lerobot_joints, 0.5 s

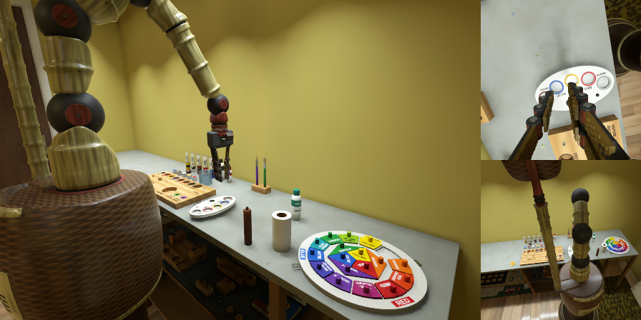R joints 18 3 43 105 1 29 -86, 464 -117 157, 0 -1 -100, -92 38 0, 24. Torso joints 340. Base. Camera -225 -706 446, 79 57 -25, 58 -81 -3
{"j1.pos": 17.5, "j2.pos": 2.8, "j3.pos": 42.7, "j4.pos": 104.6, "j5.pos": 0.9, "j6.pos": 29.3, "j7.pos": -85.7, "grip.pos": 18, "t1.pos": 340.4, "forward.pos": 0.0, "left.pos": 0.0, "turn_left.pos": 0.0}

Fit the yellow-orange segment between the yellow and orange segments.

{"j1.pos": -1.5, "j2.pos": 2.0, "j3.pos": 42.7, "j4.pos": 105.6, "j5.pos": 1.6, "j6.pos": 28.8, "j7.pos": -74.3, "grip.pos": 18, "t1.pos": 340.4, "forward.pos": -0.2, "left.pos": 0.0, "turn_left.pos": 0.0}
